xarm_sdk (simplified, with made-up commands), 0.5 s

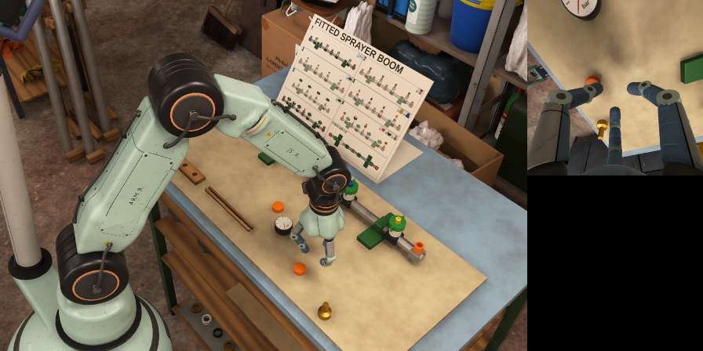R 411 -160 71, 1 0 -100, 62 -78 0, 41, tips 0 -29 147, 25 14 146, -25 14 146. Base. Camera -195 -682 1104, 46 54 -71, 76 -65 0
arm.set_servo_cartesian([410.9, -160.4, 71.2, 179.8, -0.3, 38.4])
arm.set_gripper_position(248)
arm.move_thumb(0.0, -28.7, 146.7)
arm.move_index(25.1, 14.1, 146.4)
arm.move_middle(-24.9, 14.3, 146.5)
base.move(0.0, 0.0, 0.0)

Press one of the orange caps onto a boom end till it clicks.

arm.set_servo_cartesian([371.5, -145.1, 61.2, 179.9, -0.2, 79.4])
arm.set_gripper_position(252)
arm.move_thumb(0.0, -29.0, 146.8)
arm.move_index(25.6, 14.2, 146.5)
arm.move_middle(-25.5, 14.6, 146.6)
